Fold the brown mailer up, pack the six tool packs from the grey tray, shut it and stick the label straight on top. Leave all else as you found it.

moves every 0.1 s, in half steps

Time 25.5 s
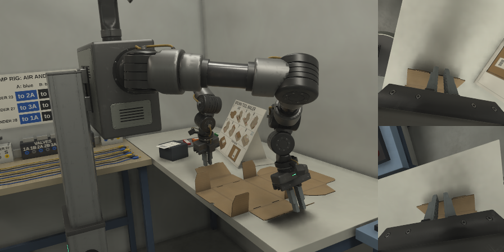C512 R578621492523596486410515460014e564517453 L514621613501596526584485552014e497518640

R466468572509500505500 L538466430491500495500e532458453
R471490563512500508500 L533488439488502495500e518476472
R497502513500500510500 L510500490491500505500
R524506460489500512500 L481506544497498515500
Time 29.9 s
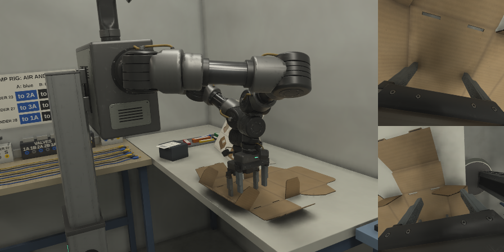C512 R548614519499600500412499453091e566517468 L544633556500600500588500547109e510532594

R566500534
R564512530
R563522529
R549506522
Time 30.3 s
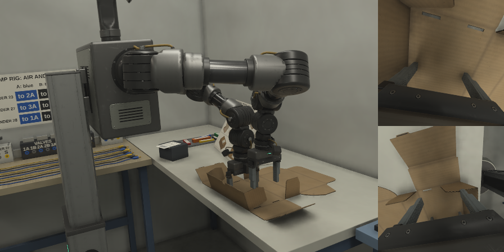C512 R560614525499600500412499453090e566516472 L544633556500600500588500547109e510532594

R529474513e502474509
R534458516
R565470532
R594490545
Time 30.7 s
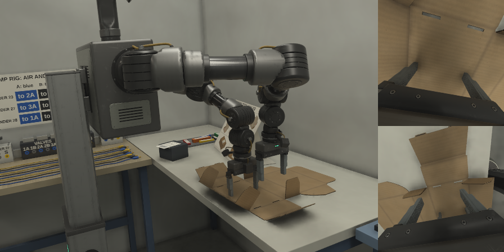C512 R568608529500600500412500453090e566511476 L544633556500600500588500547109e510532594

R604502551
R591526544
R561564530
R531586513
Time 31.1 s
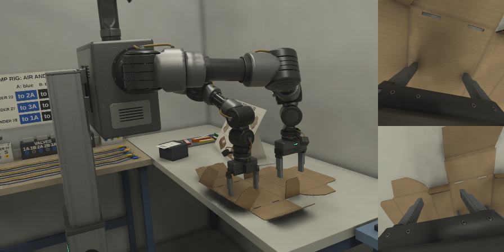C512 R586613538499600500412500453090e564516489 L544633556500600500588500547109e510532594

R513582503
R504560499
R503532500
Re501498507
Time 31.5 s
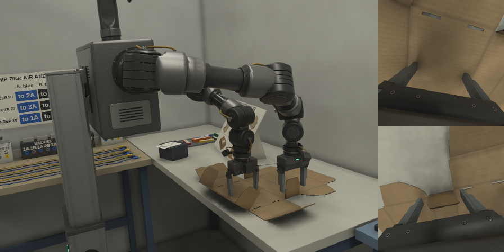C512 R587625538500600500412500453090e562524493 L544633556500600500588500547109e510532594

hold
hold
hold
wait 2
R504504502
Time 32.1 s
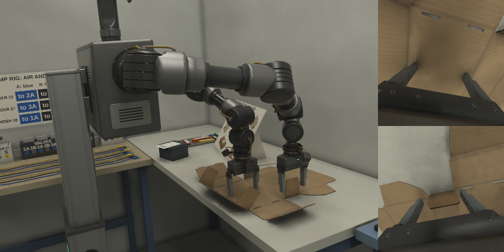C512 R587625539500600500412500453090e562523493 L544633556500600500588500547109e510532594

R506506501
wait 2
R504502502
hold
R503502500
R493502498
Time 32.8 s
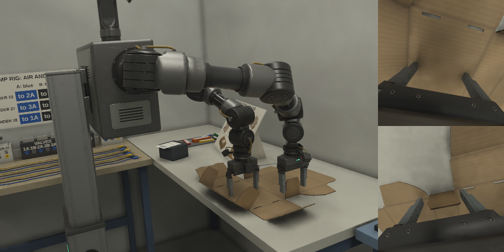C512 R587626539500600500412500453090e562524493 L544633556500600500588500547109e510532594

R484502493
R482492491498500501500
R486480493
R485472491498502504500
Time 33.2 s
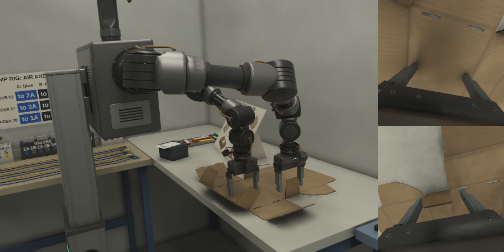C512 R584623537500600500412500453091e563522490 L544633556500600500588500547109e510532594

R479470487
R470468483497500505500
R464472478
R454476476496498508500
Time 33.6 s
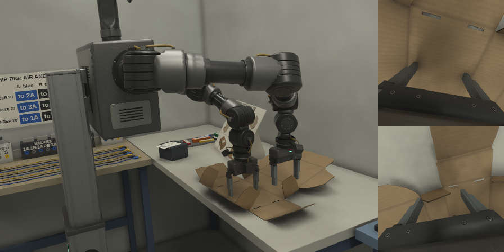C512 R579616535499600499411499454092e565517484 L544633556500600500588500547109e510532594

R449482472
R449494472496500508500
R452502472
R454510478497512505500
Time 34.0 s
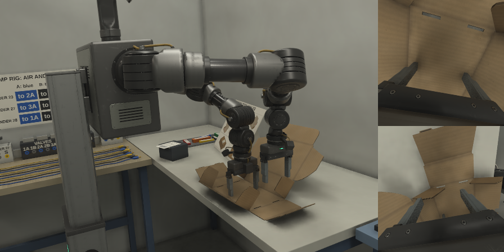C512 R569612530498600499412497454091e566514477 L544633556500600500588500547109e510532594

R456516484497526505500
R461518490497534505500
R466522497497532505500e498516504
R473528496497522505500
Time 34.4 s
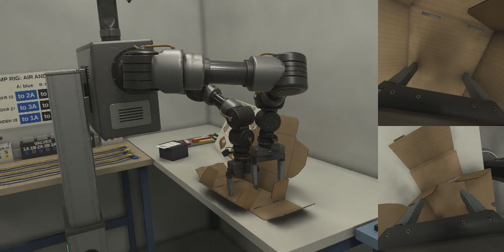C512 R561613528497600499404497472090e566517475 L544633556500600500588500547109e510532594

R478532492497512505500 L500522500
R486530493498506504500 L500504500
L500482497501500502465
L500446500
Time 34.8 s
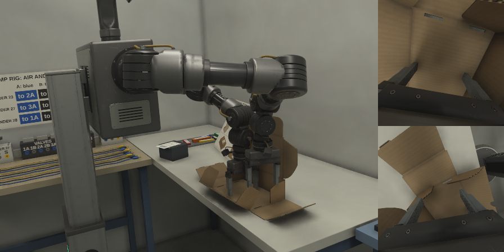C512 R557616527498600498402498478089e565519475 L544632556500600500588500547105e510531595

L494412505e509430536
L479400512e507420549
L465404514
L439432524
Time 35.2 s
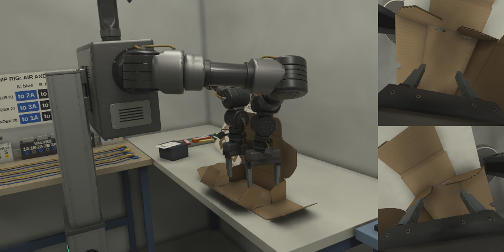C512 R558616527498600498402497478089e565519475 L540613557500600500588500547074e511517604

L414466531
L402494542
L406506546
L426516548
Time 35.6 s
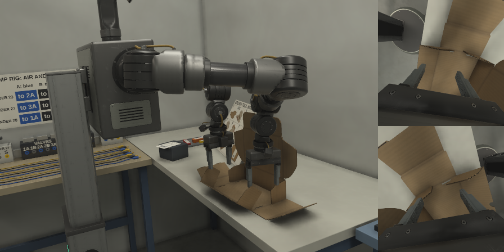C512 R558616527498600498402497478089e565519475 L521608565501600500588499547074e508515618

L449520542e483508545
L475516526e491504523
hold
hold
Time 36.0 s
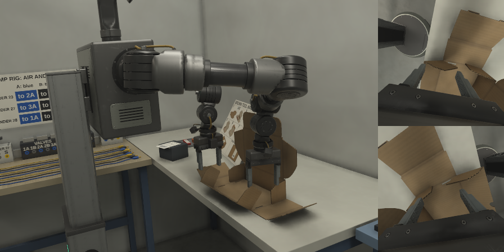C512 R558616527498600498402497478089e565519475 L514611571500600500588500547074e505516625

hold
L501502502
L507508505
L519518510
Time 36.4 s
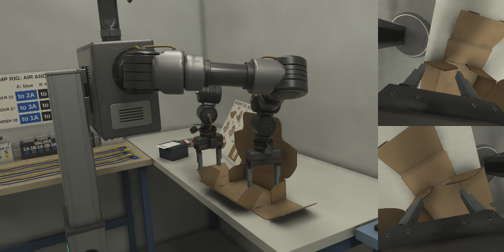C512 R558616527498600498402497478089e565519475 L514611571500600500588500547074e505517625

L533520515
L543510521
L550500526
L553500527
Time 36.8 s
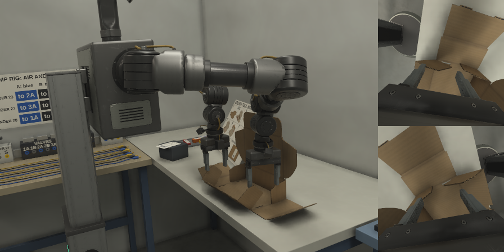C512 R558616527498600498402497478089e565519475 L522613575499600500588501547075e505517626

L552506525
L547514523
L539522520
L530532514
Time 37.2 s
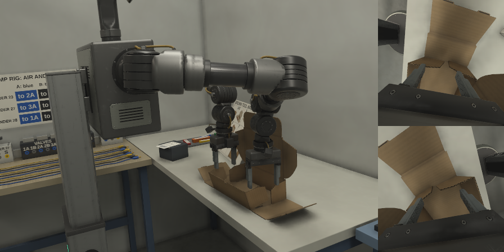C512 R558616527498600498402498478089e565519475 L531614580499600500588501547074e505517626

R500506500 L519534508
R500494500 L507530502
R502472496499498506460
R508444488501494502460
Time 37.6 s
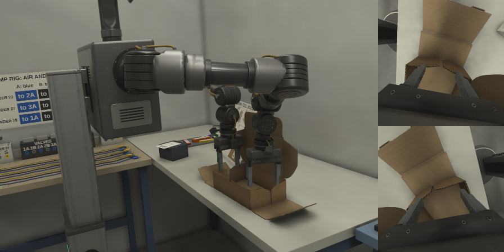C512 R558613527496600498403496478090e566517474 L534616581499600500588501547072e505518626

R521442469506482498460 L493522495500500497508
R543472442512462493460
R558500419515450490460e491486388
R561512411517446489460e482492377
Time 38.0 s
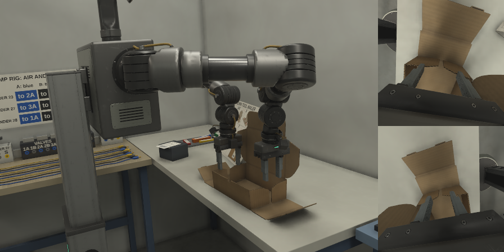C512 R565606516500600505410502455036e565511458 L534615581500600500588500547079e505518626

R557514422517444483464
R544516446519442476500
R536516465520442471500
R530520470521442469500
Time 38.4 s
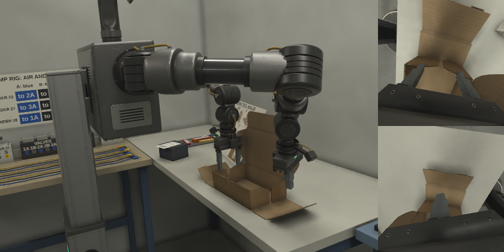C512 R575609503511597520438523425000e560513435 L534615581500600500588500547079e505518626

R530522470521442469500
R531524472521442469500e457522422
R530522473521444469500e458516433
R528522474521444469500
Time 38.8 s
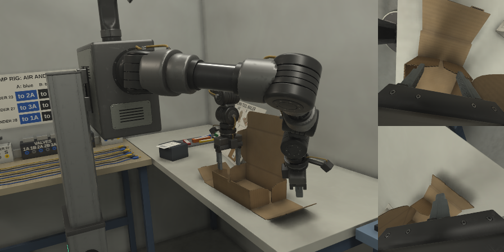C512 R581614497518590541479544413000e551517419 L534615581499600500588500547079e505518626

R527522473520442468500
R525524474521442469500
R519530479521446472500
R514546489517458476500
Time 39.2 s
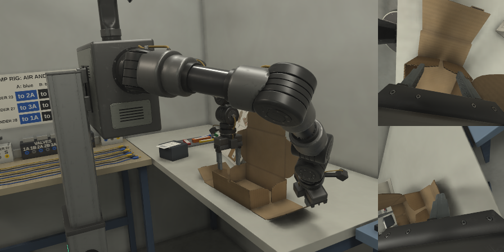C512 R586619492515578560525556421000e546522413 L534615581500600500588500547079e505518626

R506556501510472484500
R498560510
R495548512
R498524507500500500500
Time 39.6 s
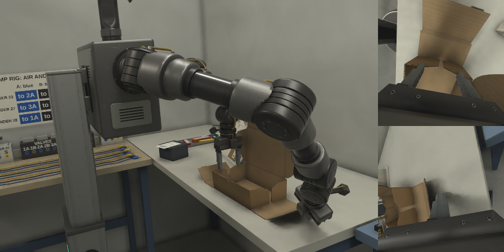C512 R586630493513574566538557427000e547530417 L534615581500600500588500547078e505518626

hold
R501500502
hold
hold
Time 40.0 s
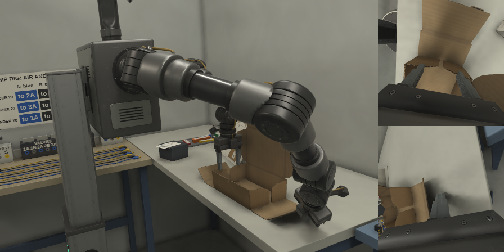C512 R585631493513574566538557428000e547531417 L534615581500600500588500547078e505518626

hold
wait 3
R486496524500502500500
R472494548500504500500
R471496553e510502515
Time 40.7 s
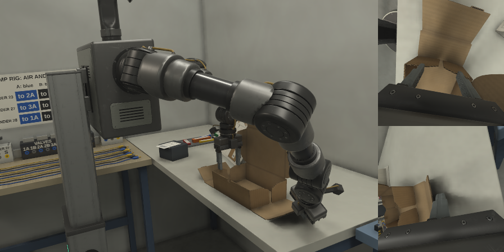C512 R583630497514574565537557427000e547531418 L534615581500600500588500547078e505518626

R477500542
R485500535
R487494529
R489476525
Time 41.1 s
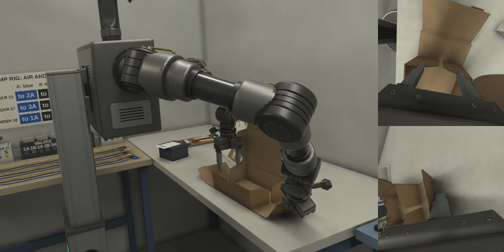C512 R579629505514574565537557427000e549532421 L534615581500600500588500547078e505518626

R491458523
R489450527
R484448537
R478454546
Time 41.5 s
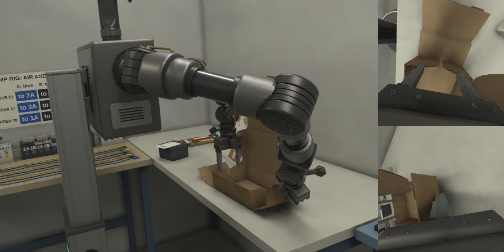C512 R576620510515575565537557427000e549527419 L534615581500600500588500547078e505518626

R477460550501500502540
R478472546501500502540e516490523
R485486535500500500540
R492496522500498500540
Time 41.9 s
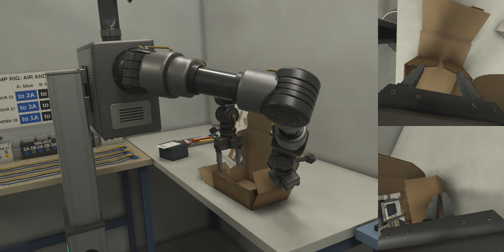C512 R572613518515574565537557427017e552525423 L534615581500600500588500547078e505518626

R499500508500498500540
R501500502500500500531
hold
hold
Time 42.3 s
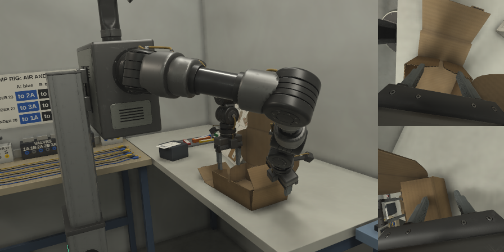C512 R571613519514574565537557427062e552525423 L534615581500600500588500547078e505518626

hold
R496514514
R489524527
R482518538490500498500
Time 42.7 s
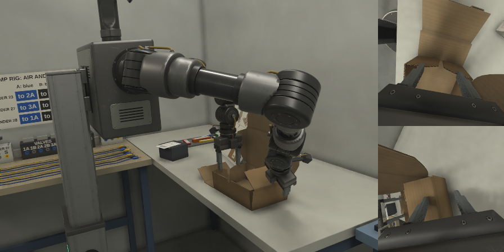C512 R570615522514574566537558427063e553527425 L534615581500600500588500547079e505518626

R480504545481500492495
R477500547475500489500
R477504545474498488490
R484514534470498489500
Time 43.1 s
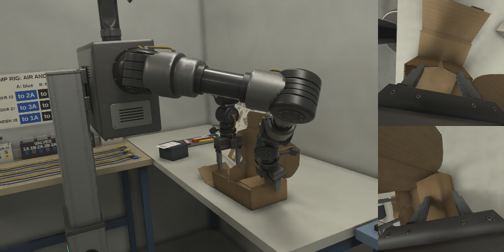C512 R565615531520581555541544420052e559526438 L534615581500600500588500547079e505518626

R493526516467498488492
R500536503466498489500e523490597
R497546500464498494491
R499552496464498494500
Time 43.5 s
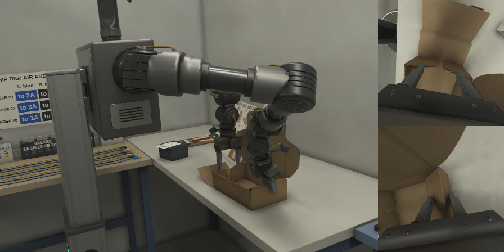C512 R565620532526589537544523413040e564523457 L534615581500600500588500547079e505518626

R496554495466498497490
R498548491471498496500
R498544491477500498490
R503536485486500499484
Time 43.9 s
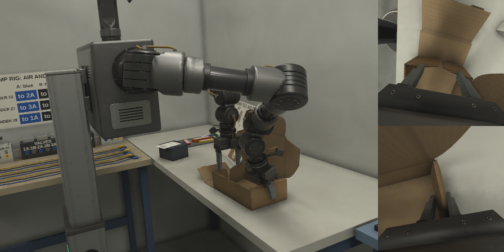C512 R565628530531594514545499411024e564525473 L534615581500600500588500547079e505518626

R504526483493500501490
R504518489496500501491
hold
hold
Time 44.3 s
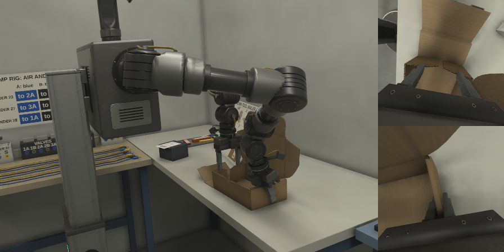C512 R565630528530595513546498411011e564527473 L534615581500600500588500547078e505518626

R503508495497502497500
R506506498502502490497
R509504498506500482500
R511502501508500475500
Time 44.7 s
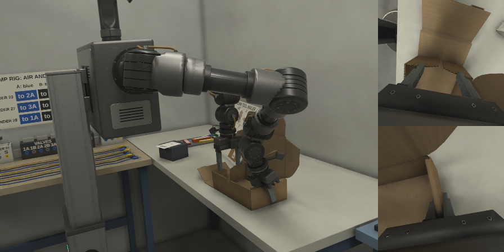C512 R565630528534593516546499411010e564528471 L534615581500600500588500547078e505518626

R510502500508500472500e496516501
R507512499506500479500
R503520497
R503522497
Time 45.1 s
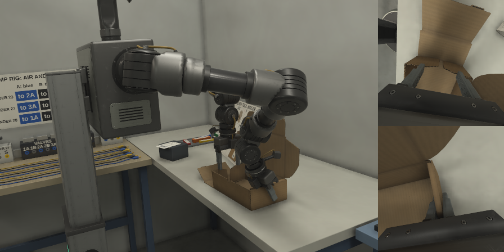C512 R567629529542589519545498411010e564528471 L534615581500600500588500547079e505518626

hold
hold
hold
R503528497
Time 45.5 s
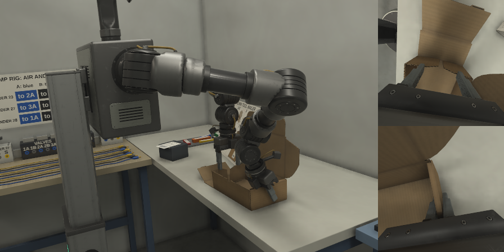C512 R567629529542589519545498411010e564528471 L534615581500600500588500547079e505518626

R503534497e491538492
Re491538489
hold
hold
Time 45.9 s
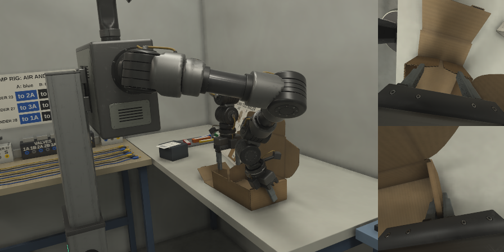C512 R566630528541589519545498411010e564530469 L534615581500600500588500547078e505518626

hold
hold
hold
R500528497499498498500
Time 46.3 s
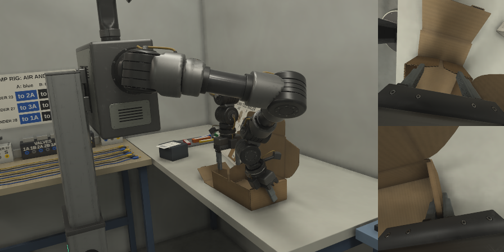C512 R566630528541589519545498411010e564530470 L534615581500600500588500547078e505518626

R497522497494500508500
R497514497492500512500
R497506497490500513496
R499504498491500508500
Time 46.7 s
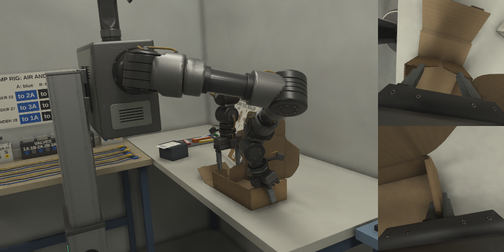C512 R565631528532594515546499411010e564529470 L534615581500600500588500547078e505518626

R500502497
R502502499
R502504499496502501504
hold
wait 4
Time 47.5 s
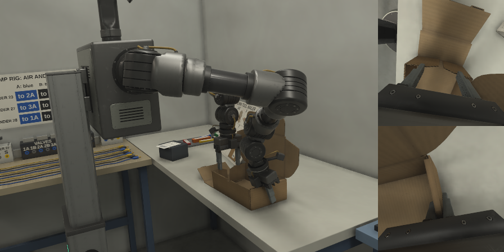C512 R565631528531594514545498411009e564528471 L534615581500600500588500547078e505518626

R506502501501500492500
R510500502506500482500
R513498503510500474500
R513500503510500471500
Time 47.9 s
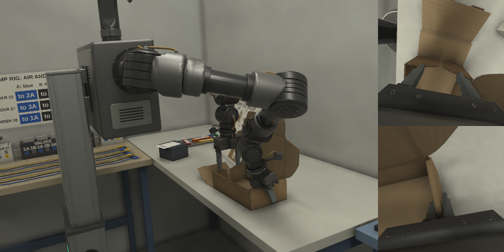C512 R566630528538591518546499411010e564530469 L534615581500600500588500547078e505518626

R511506501507500476500
R508514501
R507516499
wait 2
R507524499
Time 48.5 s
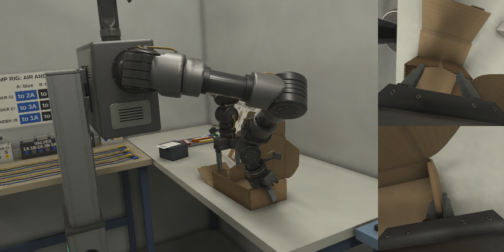C512 R566630528540590519546498411009e563530469 L534615581500600500588500547078e505518626

R507530499
R507532499
hold
hold
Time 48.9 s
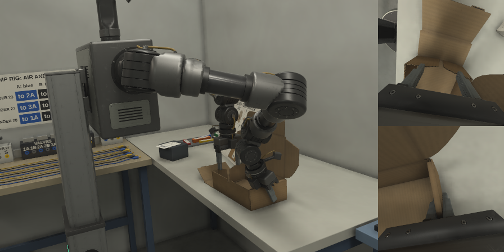C512 R566630528540589519546498411009e563530468 L534615581500600500588500547078e505518626

hold
hold
R504520499502502490500
R503510500501502494490
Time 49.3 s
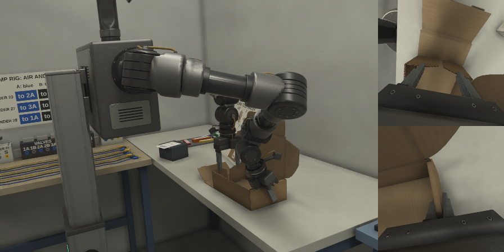C512 R566630528540590519546498411009e563530468 L534615581500600500588500547078e505518626

R503508500
hold
R504514502502500490500
R504520502504500486500
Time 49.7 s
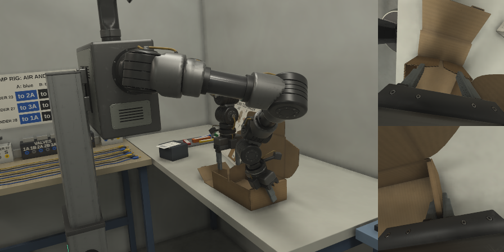C512 R566630528539590519546499411009e563530468 L534615581500600500588500547078e505518626

R504522502
Re497518503
hold
hold
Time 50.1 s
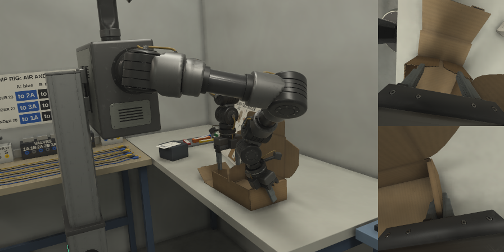C512 R566630528539590519546499411009e564530469 L534615581500600500588500547078e505518626

R504516502503500487510
R504512502503500487507
R504510505
R502510506501500489510
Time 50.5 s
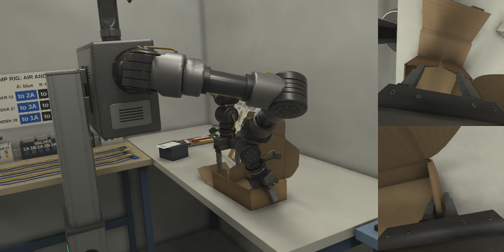C512 R566629528541589519546498411019e564530469 L534615581500600500588500547078e505518626

R499510511501502489500
R497512513500502490500
R497512513
R499512511501502492500
